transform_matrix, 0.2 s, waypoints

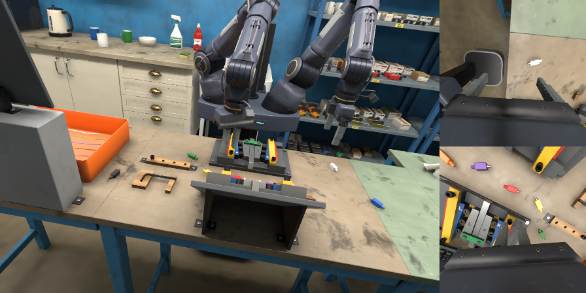R 502 -46 83, 0 0 -100, 53 -85 0, 19. L 347 300 102, 0 -1 -100, 100 0 0, 108. Base. Camera 1174 -26 487, -85 -6 -52, -14 99 10
right matrix: 0.845 0.534 0.003 0.502 0.534 -0.845 -0.003 -0.046 0.000 0.004 -1.000 0.083; gripper: 0.019
left matrix: 0.001 1.000 0.001 0.347 1.000 -0.001 -0.007 0.300 -0.007 0.001 -1.000 0.102; gripper: 0.108
base: 0.000 0.000 0.000

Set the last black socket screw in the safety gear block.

right matrix: 0.518 0.855 0.003 0.509 0.855 -0.518 -0.003 -0.082 -0.001 0.004 -1.000 0.091; gripper: 0.025
left matrix: 0.001 1.000 0.000 0.347 1.000 -0.001 -0.006 0.300 -0.006 0.000 -1.000 0.102
